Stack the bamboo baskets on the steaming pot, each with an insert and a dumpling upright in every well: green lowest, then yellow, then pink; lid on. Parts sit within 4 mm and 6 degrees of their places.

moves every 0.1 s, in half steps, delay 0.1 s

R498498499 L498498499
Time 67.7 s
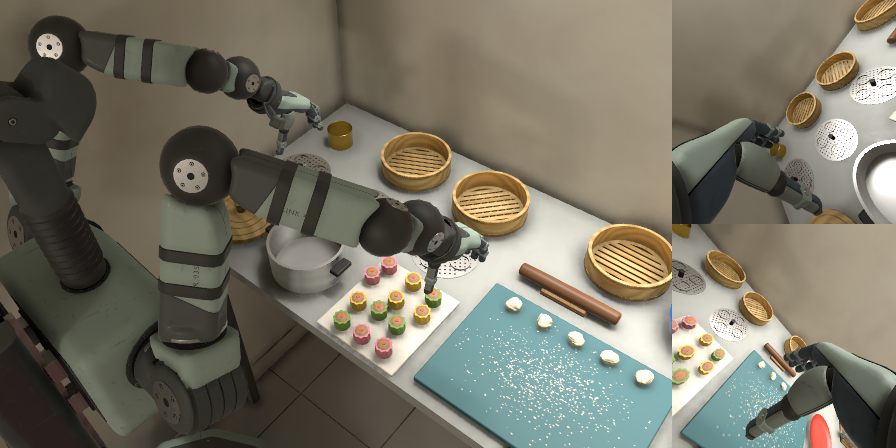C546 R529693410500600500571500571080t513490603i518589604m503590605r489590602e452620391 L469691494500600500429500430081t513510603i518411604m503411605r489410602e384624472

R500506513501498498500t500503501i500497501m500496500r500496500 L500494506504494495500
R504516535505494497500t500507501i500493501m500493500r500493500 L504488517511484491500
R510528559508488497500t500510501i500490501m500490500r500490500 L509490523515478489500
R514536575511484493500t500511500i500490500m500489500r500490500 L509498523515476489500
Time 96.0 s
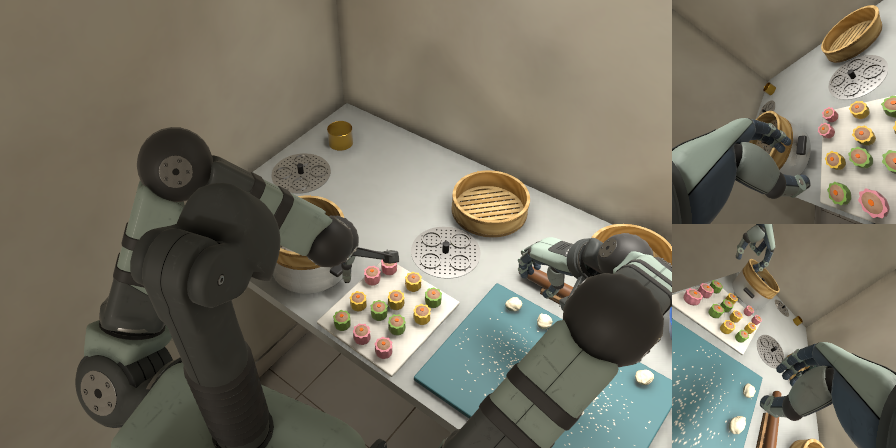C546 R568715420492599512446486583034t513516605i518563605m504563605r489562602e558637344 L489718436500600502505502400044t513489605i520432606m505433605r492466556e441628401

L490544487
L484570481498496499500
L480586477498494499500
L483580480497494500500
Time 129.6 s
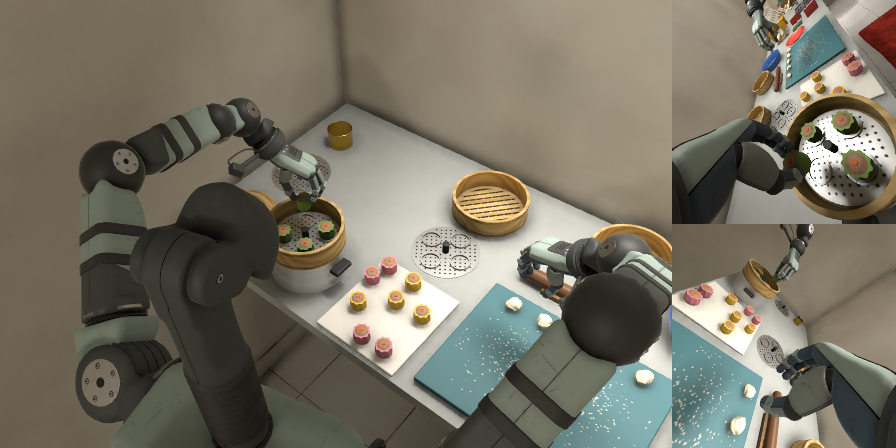C546 R567715420493599512446486583034t513516605i518563605m504563605r489562602e558637344 L468718481500600500401500515023t513479604i519444605m505443605r492465550e407651427

hold
Lt500494500
hold
hold
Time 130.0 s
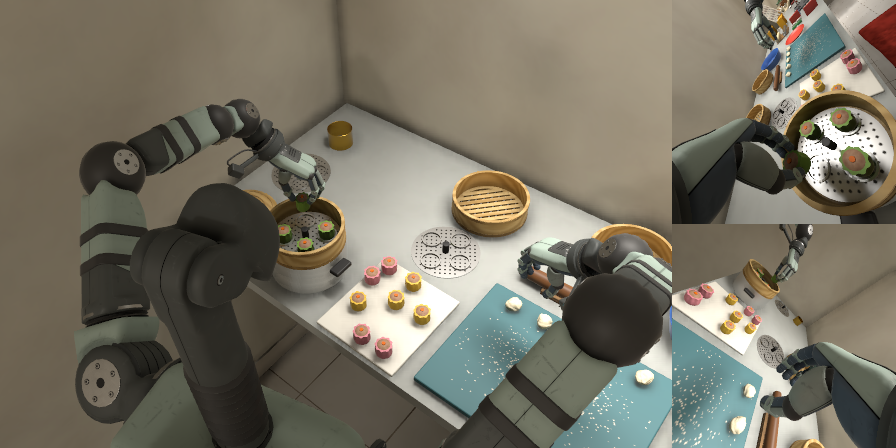C546 R567715420493599512446486583034t513516605i518563605m504563605r489562602e558637344 L468718481500600500401500515023t513479604i519444605m505443604r492464549e407651427

hold
hold
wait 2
L501498496
hold
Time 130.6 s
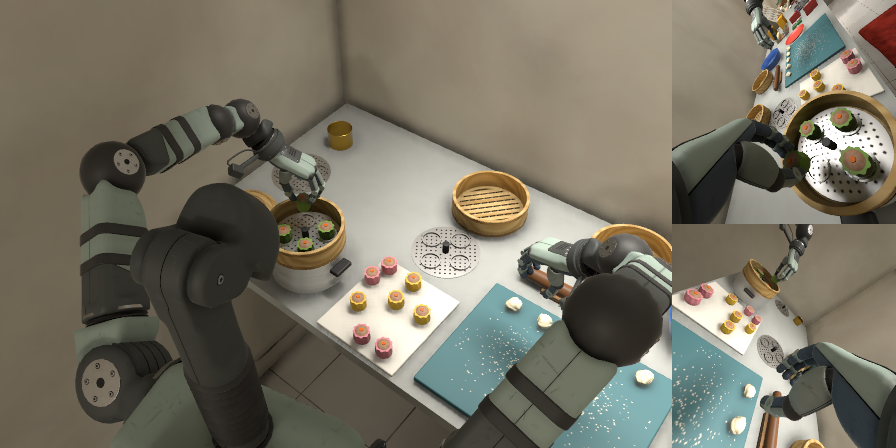C546 R567715420493599512446486583034t513516605i518563605m504563605r489562602e558637344 L468718481500600500401500515022t513479605i519444605m505443604r492464549e407651427

hold
hold
L500514497
L501532496
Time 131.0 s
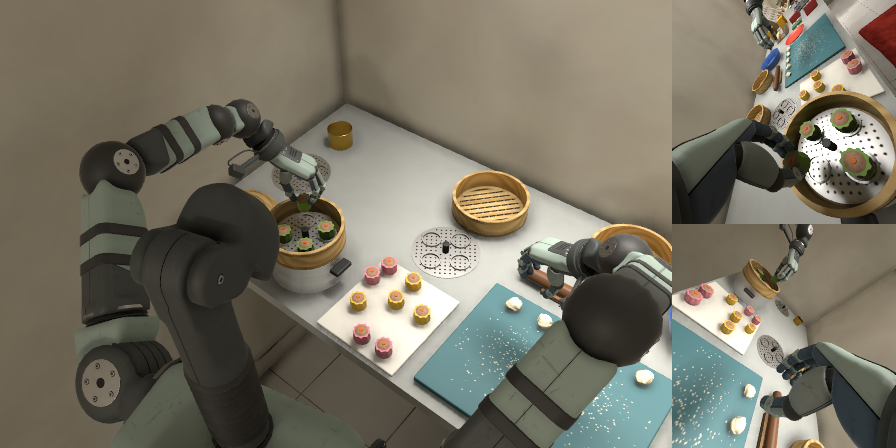C546 R567715420493599512446486583034t513516605i518563605m504563605r489562602e558637344 L468718481500600500401500515022t513479605i519444605m505443604r492464549e407651427

L498540496
L498536496
L500528497
L500522497
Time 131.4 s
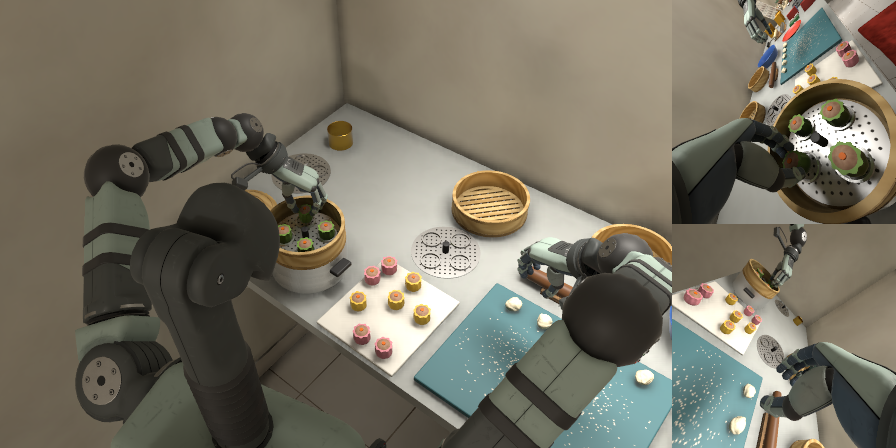C546 R567715420493599512446486583034t513516605i518563605m504563605r489562602e558637344 L468726481500600500401500515022t513479605i519444605m505443604r492464549e407654429

L498512499
hold
L497504497
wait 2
L497496497t499495498
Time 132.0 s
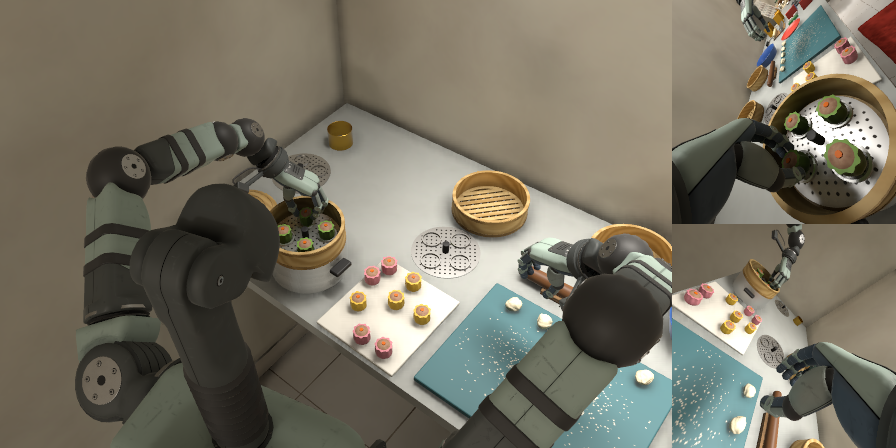C546 R567715420493599512446486583034t513516605i518563605m504563605r489562602e558637344 L468728481500600501401500515022t513478605i519444605m505443604r492464549e408655429

L495490496
L493490496
L493494496
L495500496
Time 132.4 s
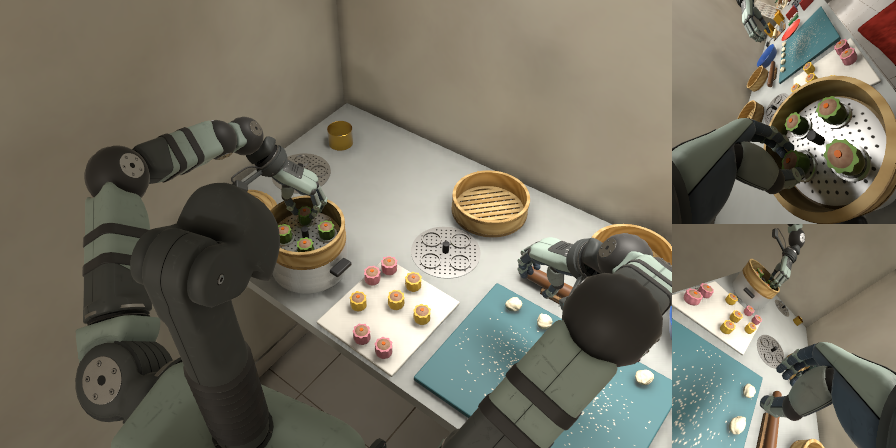C546 R567715420493599512446486583034t513516605i518563605m504563605r489562602e558637344 L468727481500600500401500515022t512478604i519445605m505443604r492464549e407655429

L497506497
L498506499
hold
hold
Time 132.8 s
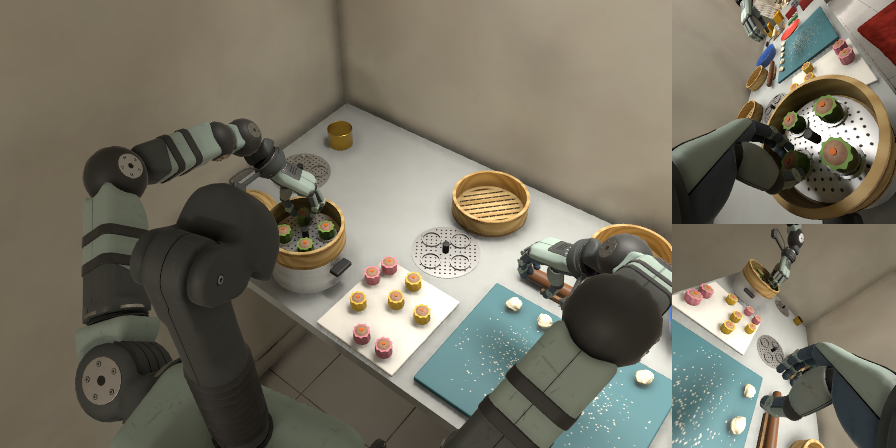C546 R567715420493599512446486583034t513516605i518563605m504563605r489562602e558637344 L467728481500600500401500515022t512478604i519445605m505443604r492464549e407655429

Lt501495499
hold
hold
R522508505504512501500t500498500i500502500m500502500r500503500 L500498497t501498500i500501500m500501500
R544518514507524501500 Lt499500500i500501500m500501500
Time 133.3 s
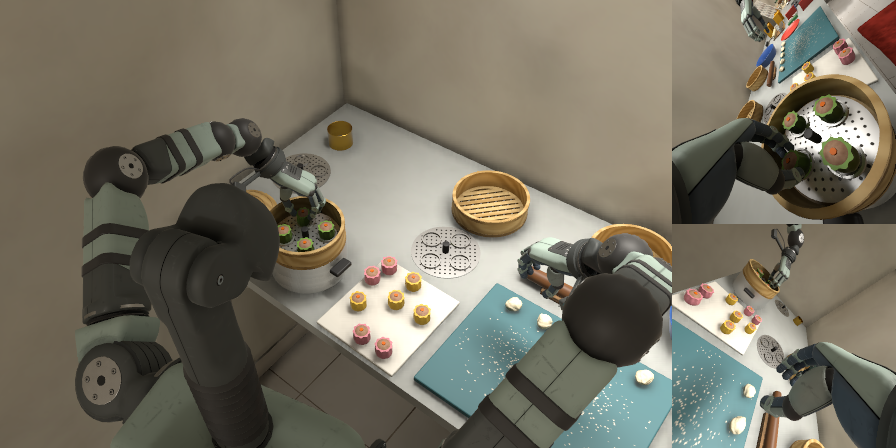C546 R567715420493599512446486583034t513516605i518563605m504563605r489562602e558637344 L467728481500600500401500515022t512478604i519445605m505443604r492464549e407655429

R558524518510530501500 Li500499500m500499500
R564526521511532502500 Lt500501500
R568526522511534502500 Li500498500m500498500
R568524522513536500500 Lt500501500i500498500m500498500
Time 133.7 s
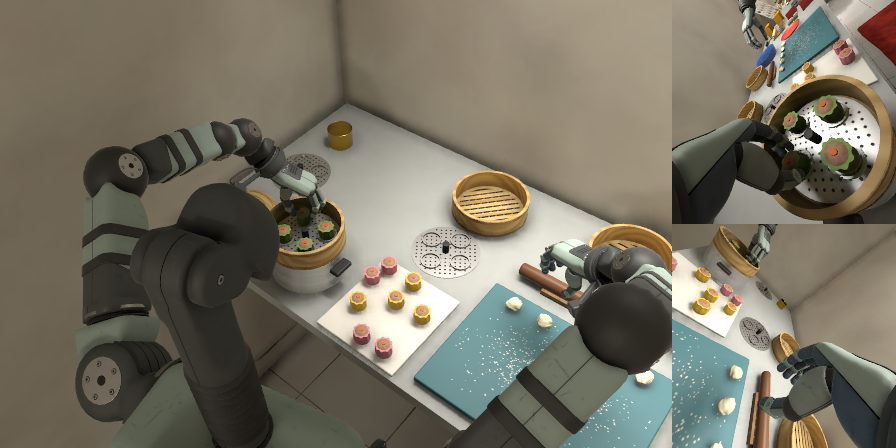C546 R579720424494598520464479591038t513514605i518565605m504565605r489565602e562642344 L467728481500600500401500515025t511480604i519444605m505442604r492464549e407655429

R566524522513536500500 Lt500505500i500495500m500495500
R566526522513536500500 L498494499t500508500i500491500m500492500r500501503
R566526522511536499500 L498478499t501507500r500501504
R566526522510534501500 L498460499i500494500r500501504
